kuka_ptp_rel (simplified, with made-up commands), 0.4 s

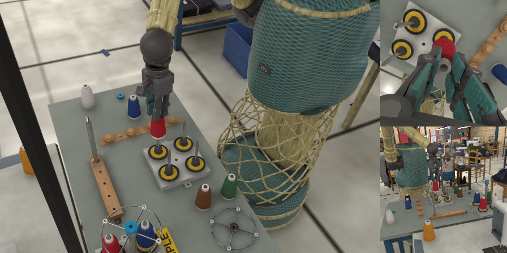R joints 148 5 31 103 -25 -53 39, 690 -1 229, 0 0 -100, 2 -100 0, 18. Torso joints 532. Base. Camera 1146 662 980, -47 -52 -71, -78 62 6

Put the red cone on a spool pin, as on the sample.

PTP_REL {A1 -4.08, A2 -1.64, A3 -1.74, A4 1.91, A5 -2.11, A6 6.45, A7 1.52}
GRIP(14.5)
